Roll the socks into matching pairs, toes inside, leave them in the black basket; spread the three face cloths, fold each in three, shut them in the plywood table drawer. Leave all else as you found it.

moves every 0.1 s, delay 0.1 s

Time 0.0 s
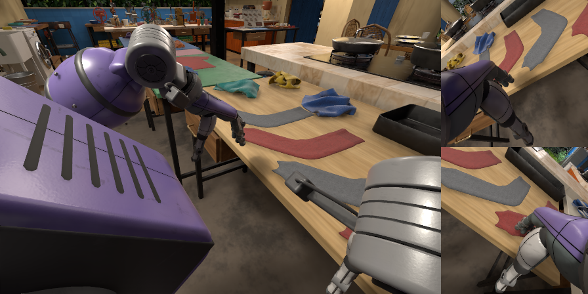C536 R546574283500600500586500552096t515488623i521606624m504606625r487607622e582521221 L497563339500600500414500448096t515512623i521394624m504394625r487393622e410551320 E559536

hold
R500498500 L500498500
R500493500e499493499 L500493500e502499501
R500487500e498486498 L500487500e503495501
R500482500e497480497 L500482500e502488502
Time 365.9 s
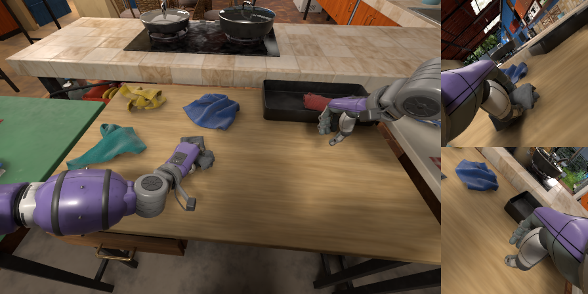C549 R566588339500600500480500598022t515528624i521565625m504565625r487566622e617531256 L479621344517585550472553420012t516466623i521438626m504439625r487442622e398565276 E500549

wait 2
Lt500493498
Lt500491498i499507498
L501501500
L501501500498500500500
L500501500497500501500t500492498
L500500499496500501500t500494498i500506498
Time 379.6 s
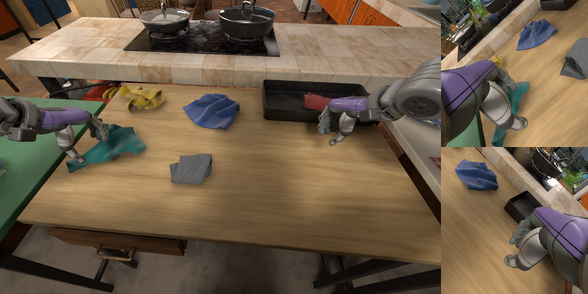C549 R566588339500600500480500598022t515528624i521565625m504565625r487566622e617531256 L419588330500600500471500404056t515489624i521418625m503417625r488417621e372528244 E500549

hold
R495500500t500497500i500503500m500503500r500503500
R490500500501501500500t500491500i500509500m500509500r500509500
R486500499t500486500i500514500m500514500r500512500
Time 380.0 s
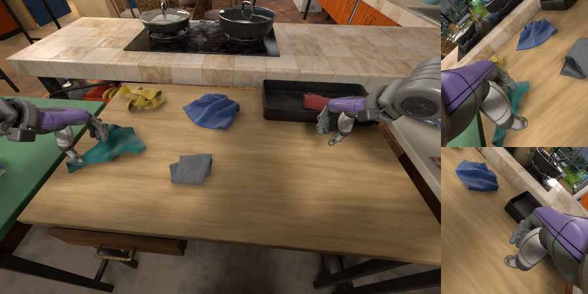C549 R565588339500600500480500598026t515526624i521567625m504567625r487568622e617531257 L419588329500600500471500404056t515489624i521418625m503417625r488417621e372528243 E500549

R485501499501501500500t500483500i500517500m500516500r500516500
R485501499t500483500i500517500m500517500r500516500
R484501499501501501500t500482500i500517500m500517500r500518500
R482500499501502501500t500482499i500517500m500517500r501515500
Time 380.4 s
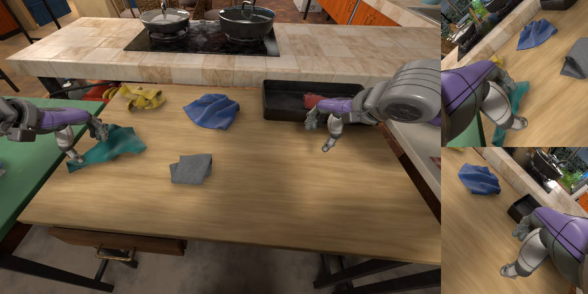C549 R558589339500600501482499598066t515506625i521588625m504588625r487588622e616532260 L419588329500600500471500404056t515489624i521418625m503417625r488417621e372528244 E500549

R481501499501502500500t500484498i500512500m500516500r500516500
R480501499501501500500i500507499
R481502499501502500500i500504499
R480502499501502500500
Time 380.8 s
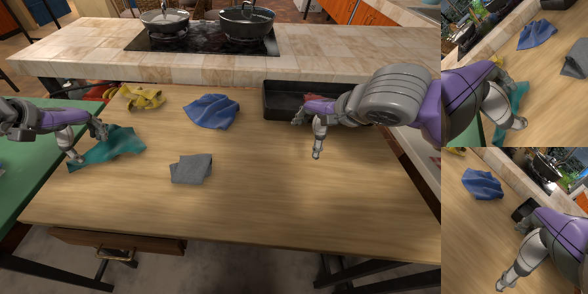C549 R550589338500600503484497599096t515488623i521602625m504606626r487606622e613533264 L419588329500600500471500404056t515489624i521418625m503417625r488417621e372528244 E500549

R478501499501501500500
R478501499501501500500
R478502499501502500500
R477503498501502501500e488501516
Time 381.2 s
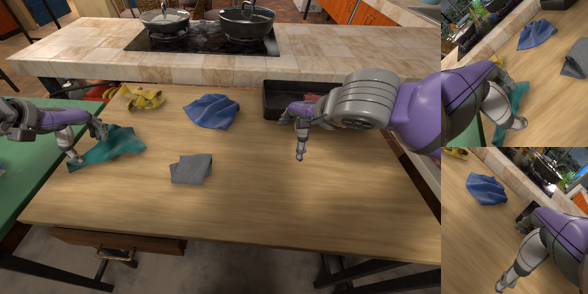C549 R541590338500600505487495599096t515487623i521606624m504606625r487606622e609535271 L419588329500600500471500404056t515489624i521418625m503417625r488417621e372528244 E500549

R476503498502502501500
R476503499502502500500
R475503499501502500500
R475503499501502500500
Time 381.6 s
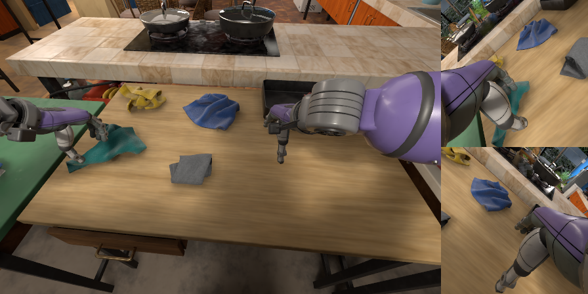C549 R530591338500600507490493599096t515487623i521606624m504606625r487606622e603536278 L419588329500600500471500404056t515489624i521418625m503417625r488417621e372528244 E500549

R474503499501502500500
R475503499502502500500
R474504498
R474504498501502500500
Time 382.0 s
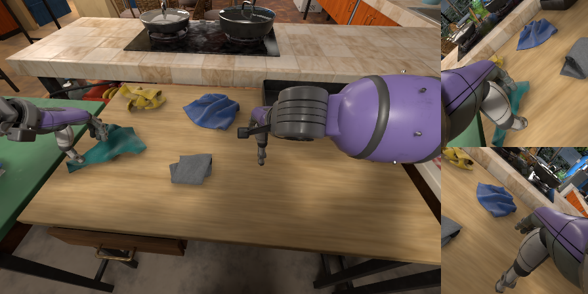C549 R519592337500600509493491599096t515487623i521606624m504606625r487606622e595538286 L419588329500600500471500404056t515489624i521418625m503417625r488417621e372528244 E500549

R474504498502502500500
R473503499502502501500
R472504499502502500500
R470504498503502500500
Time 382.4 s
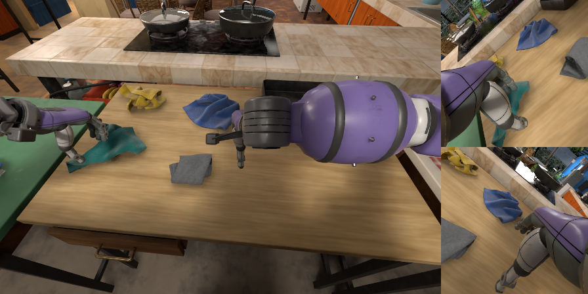C549 R507594337499599511497489599096t515487623i521606624m504606625r487606622e585541293 L419588329500600500471500404056t515489624i521418625m503417625r488417621e372528244 E500549

R467504498503502500500
R466504498503502500500
R468505499503501500500
R468505498503501500500
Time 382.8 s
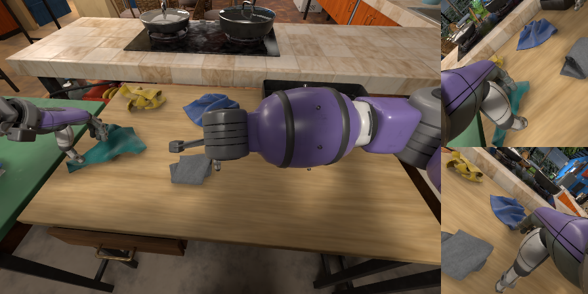C549 R493596336500599516500484599096t515487623i521606624m504606625r487606622e571545299 L419588329500600500471500404056t515489624i521418625m503417625r488417621e372528244 E500549

R470505498503502500500
R473506498503502500500
R475506499503502500500
R479507499
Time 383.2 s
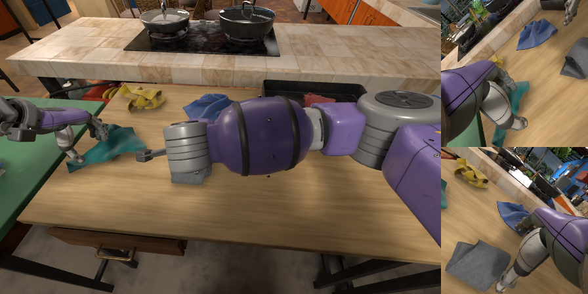C549 R480598336501598520502480598096t515487623i521606624m504606625r487606622e557548302 L419588329500600500471500404056t515489624i521418625m503417625r488417621e372528244 E500549

R483507499502501501500e480498502
R487508499503501501500e483494503
R491508499503501500500e486496502
R496509500502501500500e492501500
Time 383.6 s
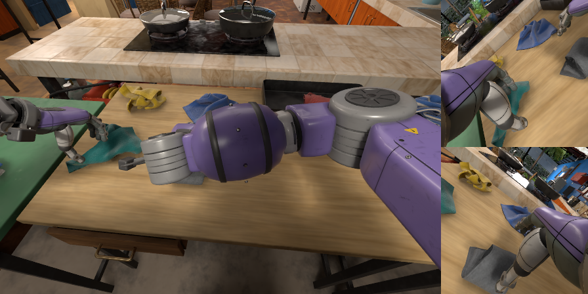C549 R473601335501597523504477597096t515487623i521606624m504606625r487606622e547547303 L419588329500600500471500404056t515489624i521418625m503417625r488417621e372528243 E500549

R499510500501501500500
R500513499
R500515500
R500517500
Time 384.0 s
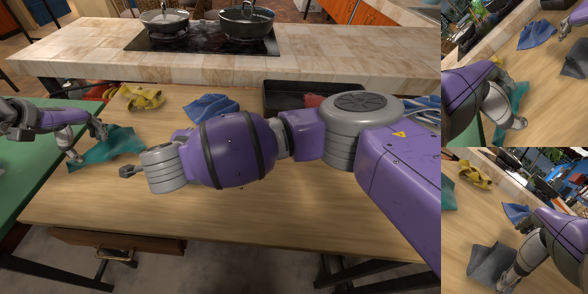C549 R473606335501597525505475597096t515487623i521606624m504606625r487606622e545549302 L419588329500600500471500404056t515489624i521418625m503417625r488417621e372528243 E500549

R500518500
R500517500
R500517500
R500516500
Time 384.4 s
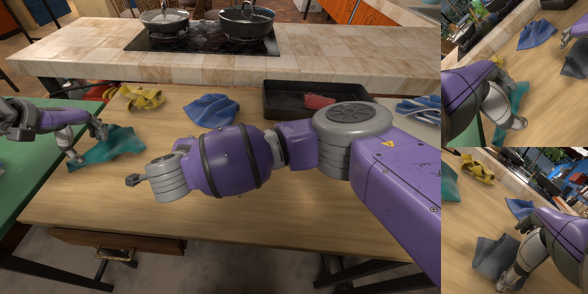C549 R473615335501597525505475597096t515487623i521606624m504606625r487606622e544554301 L419588329500600500471500404056t515489624i521418625m503417625r488417621e372528243 E500549

R500514500
R500508500
R500503500
hold
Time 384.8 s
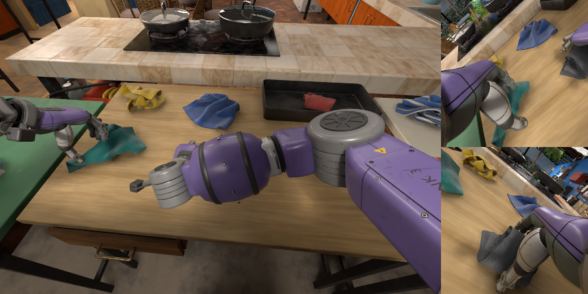C549 R473619335501597525505475597096t515487623i521606624m504606625r487606622e543555300 L419588329500600500471500404056t515489624i521418625m503417625r488417621e372528243 E500549

hold
Rt500508502i500497501m500497500r500498500
R500500499t500514502i500492501m500492500r500492500
R500501499501500500500t500516501i500489501m500488500r500489500
Rt500512500i500488500m500488500r500489499
Rt500510500i500489500m500488500r500489500
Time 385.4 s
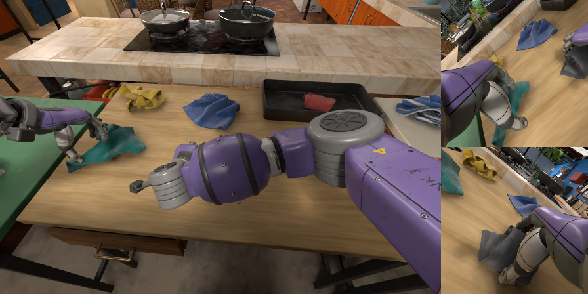C549 R473619335501597525505475597082t515500625i521597626m504599625r487599622e543556300 L419588329500600500471500404056t515489624i521418625m503417625r488417621e372528243 E500549

Rt500512500i500489500m500488500r500489500
R500501499501500500500t500513500i500489500m500488500r500488500
Rt500511500i500489500m500488500r500488500
Rt500508500i500489500m500488500r500488500
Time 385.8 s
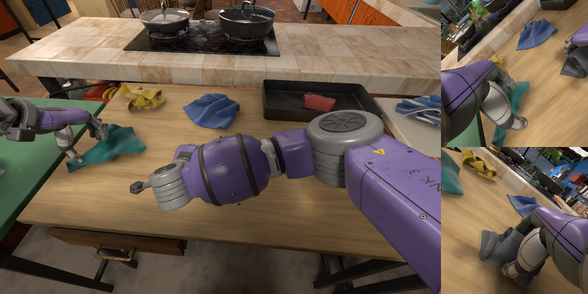C549 R473619335501597526505474596054t515514625i521583626m504583625r487584622e543556300 L419588329500600500471500404056t515489624i521418625m503417625r488417621e372528243 E500549

Rt500503499i500497499m500499499r500494500
R500501499501500500500t501510498i500495499m500498499r500494500
Rt501515497i500492499m500496499r500495500e497496501
R500501499501500500500
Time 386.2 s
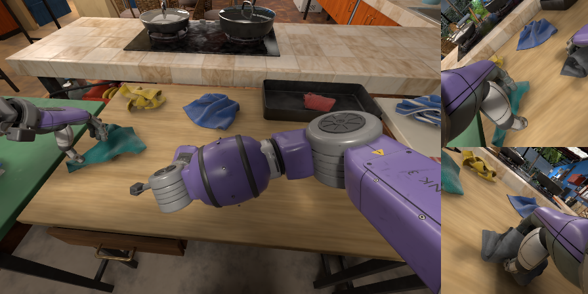C549 R473619335501596527505473596038t515522624i521574625m504576625r487573622e543556300 L419588329500600500471500404056t515489624i521418625m503417625r488417621e372528243 E500549

Rt500509498i500494499m500495499r500497500e496493502
R500501500501500500500t500504499i500496499m500496500r500496500
R500500500t500500501i500498500m500498500r500496500
R500501499501500500500t500498501i500499500r500496500
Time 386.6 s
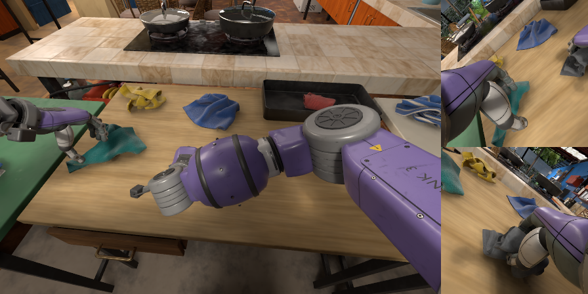C549 R473620335501596529505471596020t516534622i521567624m504569624r487569622e542554301 L419588329500600500471500404056t515489624i521418625m503417625r488417621e372528244 E500549

Rt500498501
R500501499501500499500t500498501m500499501r500497500
Ri500500501
R500501499502500500500t499499500
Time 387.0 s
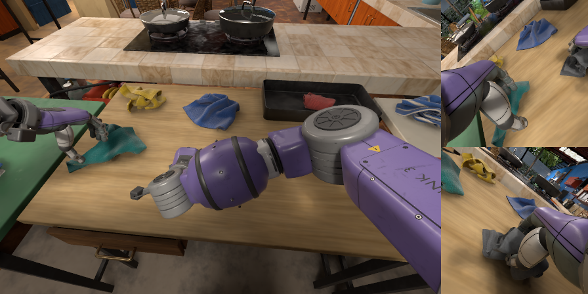C549 R473620334502595530505470595023t516530624i521567624m504568625r487565622e541554301 L419588329500600500471500404056t515489624i521418625m503417625r488417621e372528244 E500549

Rr500498499
R500501499502500500500i500499500m500499500
R500501500502500500500e497498501
R500502499502500500500e496496501
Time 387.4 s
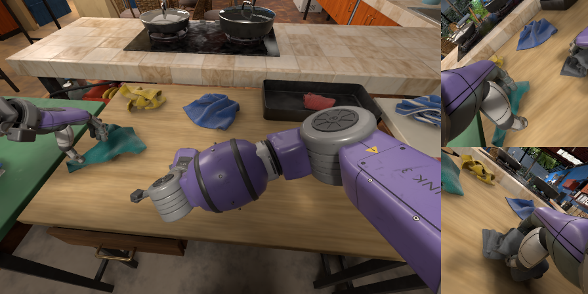C549 R473620334502595532505467594024t515528624i521567626m504568625r487563622e541555300 L419588329500600500471500404056t515489624i521418625m503417625r488417621e372528244 E500549

R500501499502500500500e495496501
hold
hold
hold
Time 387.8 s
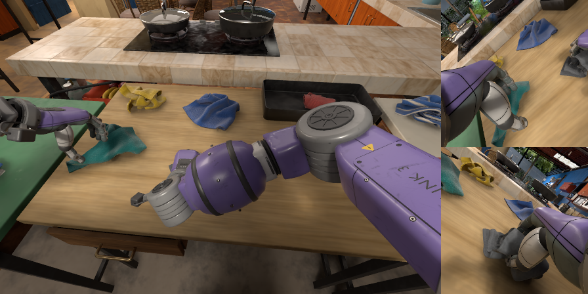C549 R473620334502594535505465594024t515528624i521567626m504567625r487563621e539553301 L419588329500600500471500404056t515489624i521418625m503417625r488417621e372528244 E500549

hold
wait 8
R500497500499500500500
R500493500497500500500
R500490501496500500500
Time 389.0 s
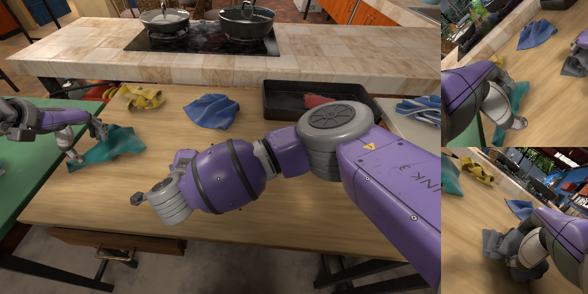C549 R473620334502594534505466594024t515528624i521567626m504567625r487563621e539553301 L419588329500600500471500404056t515489624i521418625m503417625r488417621e372528243 E500549

R500489501495500500500
R500487501495500500500
R500487501495500500500
R500487502494500500500
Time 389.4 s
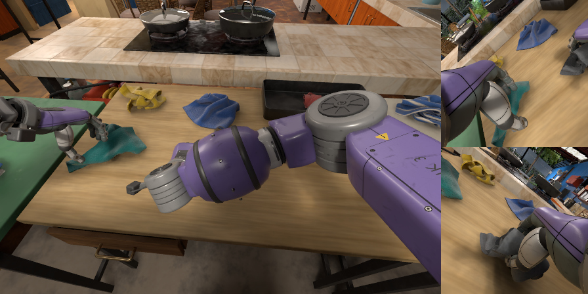C549 R473615334502596527505473596024t515528624i521567625m504567625r487563621e541549302 L419588329500600500471500404056t515489624i521418625m503417625r488417621e372528243 E500549

R500488501494500500500
R501487501494500501500
R503486502495500501500
R506486503495500500500
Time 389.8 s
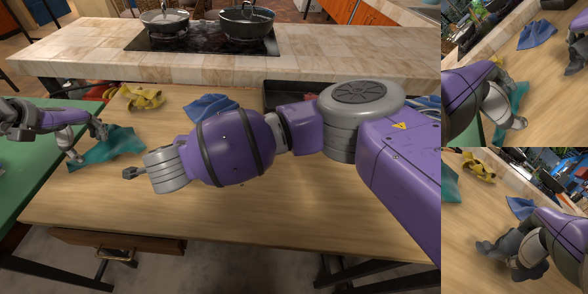C549 R473609334501598518505482598024t515528624i521567625m504567625r487563621e544545303 L419588329500600500471500404056t515489624i521418625m503417625r488417621e372528243 E500549

R509485504494500500500
R512485504494500500500
R515485506494500500500
R519485507494500500500
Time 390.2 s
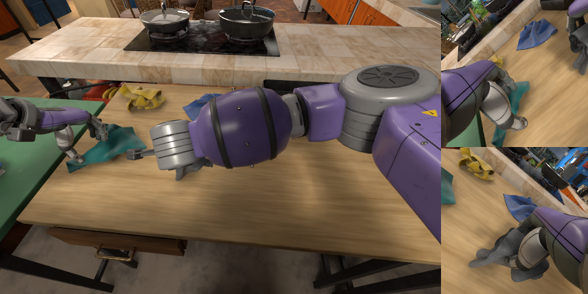C549 R479602336501600509505491599024t515528624i521567625m504567625r487563621e551539304 L419588329500600500471500404056t515489624i521418625m503417625r488417621e372528243 E500549

R520486507494500500500
R522486508494500501500
R523487508494500501500
R524487508494500500500
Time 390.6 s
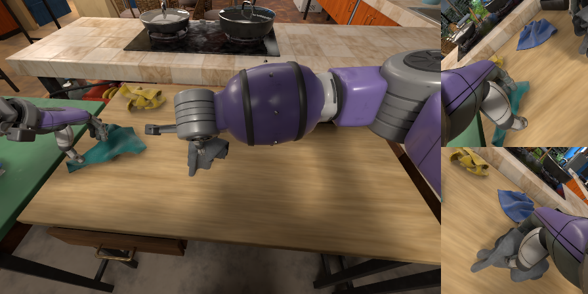C549 R487597338500600501505499600024t515528624i521567625m504567625r487563621e558535303 L419588329500600500471500404056t515489624i521418625m503417625r488417621e372528243 E500549

R524488507494500500500
R523489507494500500500
R522490508495500500500
R521492507
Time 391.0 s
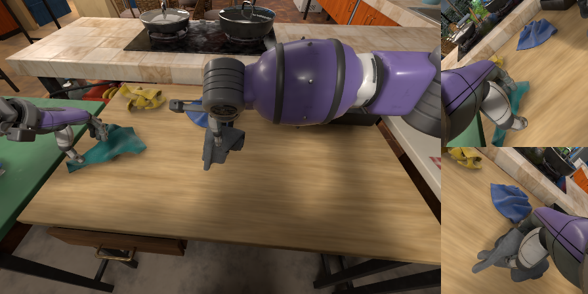C549 R497591341500600492505508600024t515528624i521567625m504567625r487563621e568532301 L419588329500600500471500404056t515489624i521418625m503417625r488417621e372528243 E500549

R520493506
R519493505
R520493505
R520493505
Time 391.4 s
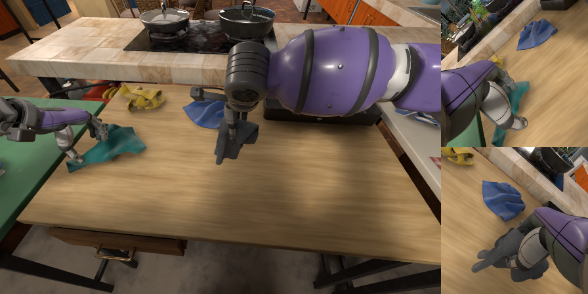C549 R506588344500600491505509599024t515528624i521567625m504567625r487563621e575530299 L419588329500600500471500404056t515489624i521418625m503417625r488417621e372528243 E500549

R520494505
R519495505499500500500
R518495505
R518495505
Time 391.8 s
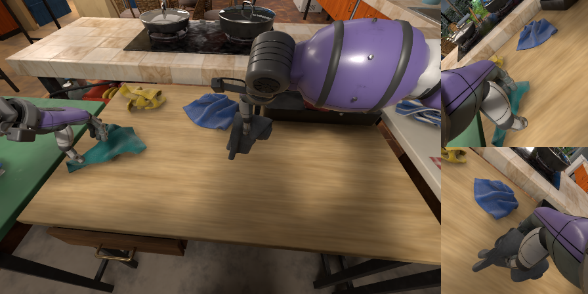C549 R514586346500599490505510599024t515528624i521567625m504567625r487563621e582528295 L419588329500600500471500404056t515489624i521418625m503417625r488417621e372528243 E500549

R518496504
R517497504
R516497504
R515498503
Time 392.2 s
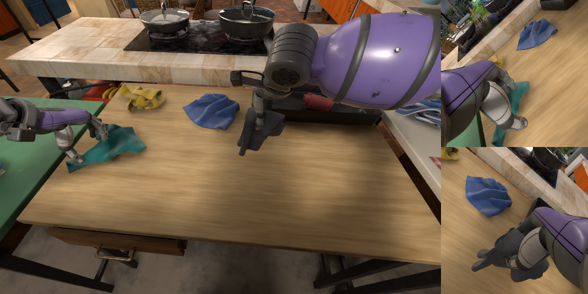C549 R523584348500599490505510599024t515528624i521567625m504567625r487563621e588527292 L419588329500600500471500404056t515489624i521418625m503417625r488417621e372528243 E500549

R514499503
R512499503
R511499503
hold
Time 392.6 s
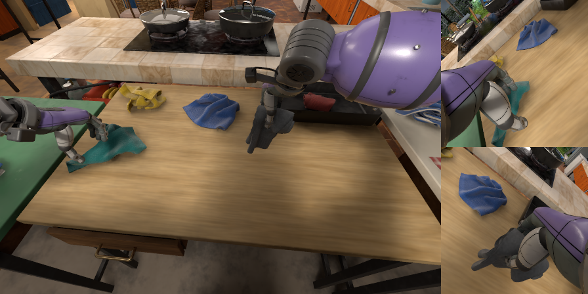C549 R528583349500599490505510599024t515528624i521567625m504567625r487563621e591527290 L419588329500600500471500404056t515489624i521418625m503417625r488417621e372528243 E500549

hold
R500500500
hold
hold
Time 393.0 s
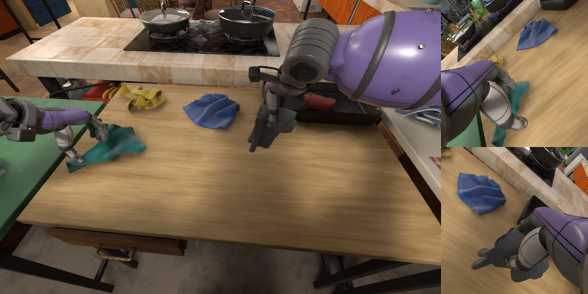C549 R529583349500599490505510599024t515528624i521567625m504567625r487563621e592527289 L419588329500600500471500404056t515489624i521418625m503417625r488417621e372528243 E500549

hold
hold
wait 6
B501500500
B508496500
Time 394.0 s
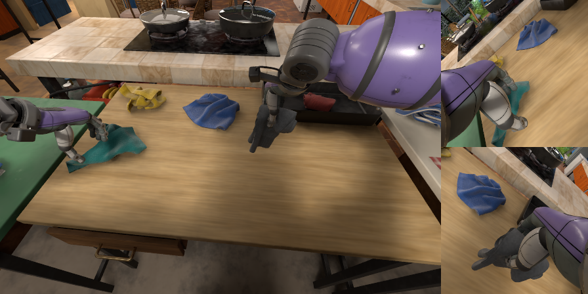C549 R529583349500599490505510599024t515528624i521567625m504567625r487563621e592527289 L419588329500600500471500404056t515489624i521418625m503417625r488417621e372528243 E500549

B521490500
B535484500
B545480500
B550478500
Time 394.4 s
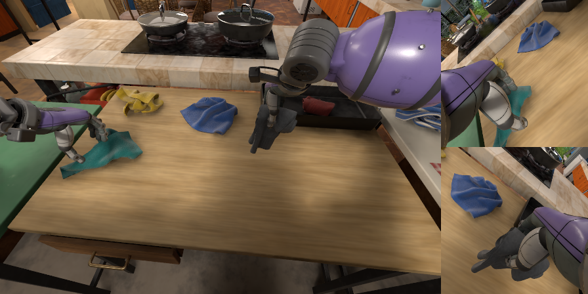C549 R529583350500600490505510599024t515528624i521567625m504567625r487563621e592528290 L419588330500600501471501404056t515489624i521418625m503417625r488417621e372529245 E500549

B549478500
B541481500
B530486500
B516492500
